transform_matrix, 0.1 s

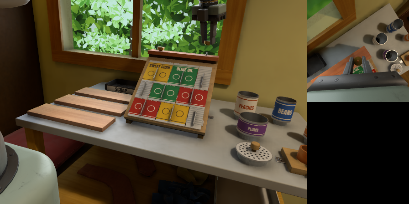R 782 -204 287, 24 -13 -96, -48 -88 -1, 25. Base. Camera -46 -257 326, 90 27 -34, 31 -95 6
matrix: 0.843 -0.480 0.243 0.782 -0.463 -0.877 -0.127 -0.204 0.274 -0.005 -0.962 0.287; gripper: 0.025
base: 0.000 0.000 0.000

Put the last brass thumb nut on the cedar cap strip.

matrix: 0.843 -0.480 0.243 0.782 -0.463 -0.877 -0.127 -0.204 0.274 -0.005 -0.962 0.284; gripper: 0.000
